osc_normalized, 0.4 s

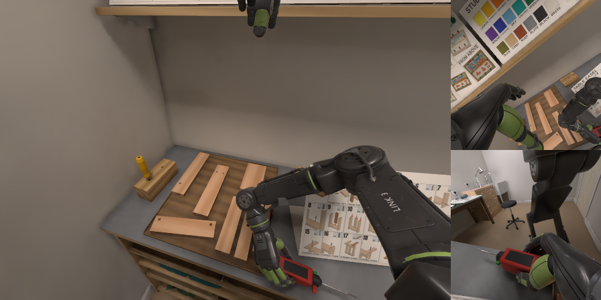R 263 -244 54, -35 -62 -70, -86 50 -1, 36, tips 14 22 124, 21 73 125, 4 72 125, -13 70 122, -29 69 109. L 395 -142 622, 0 0 -100, -89 46 0, 96, tips 15 12 123, 21 -106 124, 4 -106 125, -13 -107 122, -28 -104 102. Base. Head -13 38. Camera 108 -21 637, 77 -17 -61, -22 -98 0

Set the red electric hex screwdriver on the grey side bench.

[-0.009, -0.009, -0.151, -0.027, 0.006, 0.000, 0.56, 0.000, 0.000, 0.000, 0.000, 0.000, 0.000, 0.000, 0.000, 0.000, 0.000, 0.000, 0.000, 0.000, 0.000, 0.000, 0.000, 0.000, 0.000, 0.000, 0.000, 0.000, -1.00, 0.000, 0.000, 0.000, 0.000, 0.000, 0.000, 0.000, 0.000, 0.000, 0.000, 0.000, 0.000, 0.000, 0.000, 0.000, 0.000, 0.000, 0.000, 0.000, 0.000]
